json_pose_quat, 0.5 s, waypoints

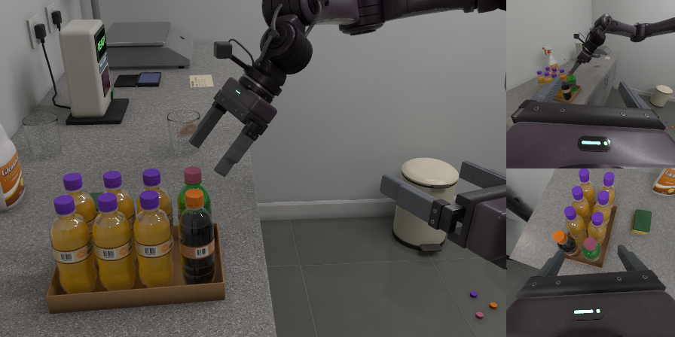R 670 17 198, 61 25 -75, 38 -93 0, 102. L 424 308 302, 42 -91 -7, -90 -41 -11, 110. Camera 655 788 578, -6 -88 -47, -100 7 0
{"right": {"position": [0.670, 0.017, 0.198], "rotation": [0.066, -0.919, -0.181, -0.345], "gripper": 0.102}, "left": {"position": [0.424, 0.308, 0.302], "rotation": [0.334, 0.593, -0.428, 0.595], "gripper": 0.110}}

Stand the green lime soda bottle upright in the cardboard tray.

{"right": {"position": [0.613, -0.006, 0.236], "rotation": [0.081, -0.892, -0.175, -0.409], "gripper": 0.110}, "left": {"rotation": [0.333, 0.593, -0.429, 0.595]}}
